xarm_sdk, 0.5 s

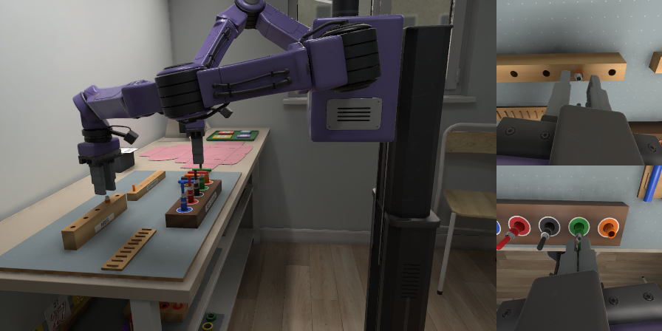R 433 -49 934, 0 0 -100, 20 -98 0, 6. L 638 100 895, 0 0 -100, -22 -98 0, 25. Base. Camera 158 915 1183, 13 -96 -26, -99 -13 -3
right.set_servo_cartesian([432.8, -49.2, 933.8, 179.9, -0.2, 11.3])
right.set_gripper_position(53)
left.set_servo_cartesian([638.0, 100.5, 895.3, -179.9, -0.1, -12.6])
left.set_gripper_position(223)
base.move(0.0, 0.0, 0.0)

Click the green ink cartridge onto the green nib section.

right.set_servo_cartesian([432.2, -47.6, 915.2, 179.9, -0.1, 11.3])
right.set_gripper_position(0)
left.set_servo_cartesian([637.7, 100.3, 869.9, -179.9, -0.1, -12.6])
